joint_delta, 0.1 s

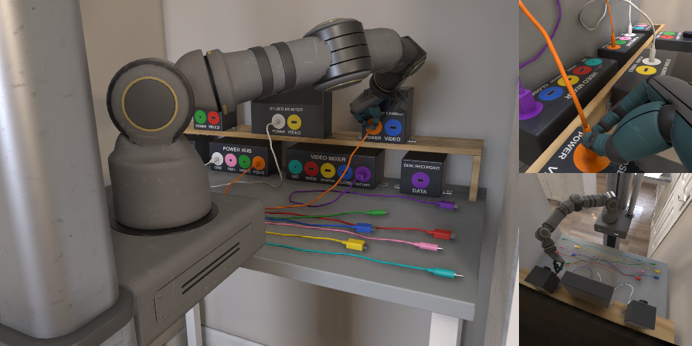R joints 53 78 76 54 -30 57 -124, 661 -130 174, 66 -6 -75, -4 99 -11, 0, tips 17 32 104, 13 46 106, 6 37 57. Torso joints 580. Base. Camera -379 -392 363, 84 46 -28, 47 -88 -3

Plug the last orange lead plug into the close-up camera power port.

R510499500515499493501500t496506498i501492498m500500500 B500500500
